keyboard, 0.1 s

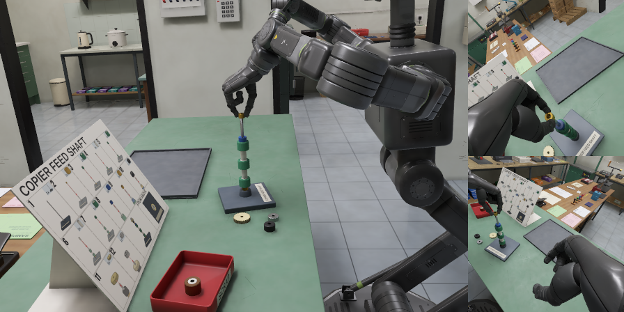R 104 203 1389, 14 91 -40, -95 0 -32, 26, tips 15 18 124, 15 75 125, 6 44 74, -10 40 66, -21 39 59. L 3 285 1073, 4 98 17, 98 0 -21, 3, tips 15 -34 124, 16 -59 125, 7 -45 63, -10 -42 56, -22 -42 51. Base. Camera 540, -2 35 94, 100 6 0

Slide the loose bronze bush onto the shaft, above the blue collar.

L> f1 x3
